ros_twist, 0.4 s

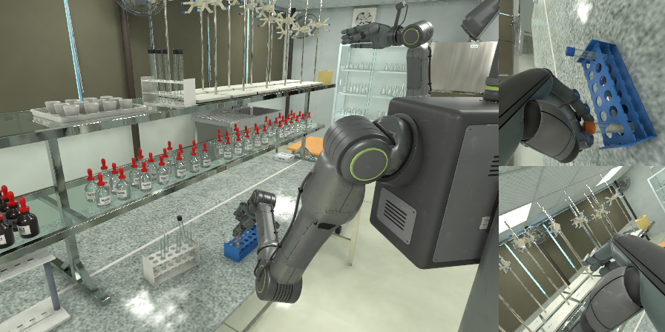R 723 6 861, 44 87 -24, 89 -38 25, 114, tips 18 -13 147, 25 124 148, 5 125 149, -15 125 145, -33 123 122. L 648 415 111, 15 59 -80, -92 38 11, 3, tips 17 -41 147, 29 -67 149, 8 -58 146, -12 -51 67, -26 -49 60. Camera -455 572 793, 93 -17 -33, -17 -98 2

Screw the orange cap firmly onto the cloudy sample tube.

right_twist: {linear: {x: -0.001, y: 0.000, z: 0.000}, angular: {x: 0.00, y: 0.00, z: 0.00}}
right_gripper: {position: 0.114}
right_thumb: {thumb_x: 0.000, thumb_y: 0.000, thumb_z: 0.000}
right_index: {index_x: 0.000, index_y: 0.000, index_z: 0.000}
right_middle: {middle_x: 0.000, middle_y: 0.000, middle_z: 0.000}
right_ring: {ring_x: 0.000, ring_y: 0.000, ring_z: 0.000}
right_little: {little_x: 0.000, little_y: 0.000, little_z: 0.000}
left_twist: {linear: {x: 0.002, y: 0.002, z: -0.004}, angular: {x: -0.15, y: 0.04, z: -0.70}}
left_gripper: {position: 0.000}
left_thumb: {thumb_x: 0.000, thumb_y: 0.000, thumb_z: 0.000}
left_index: {index_x: 0.000, index_y: 0.000, index_z: 0.000}
left_middle: {middle_x: 0.000, middle_y: 0.000, middle_z: 0.000}
left_ring: {ring_x: 0.000, ring_y: 0.000, ring_z: 0.000}
left_little: {little_x: 0.000, little_y: 0.000, little_z: 0.000}
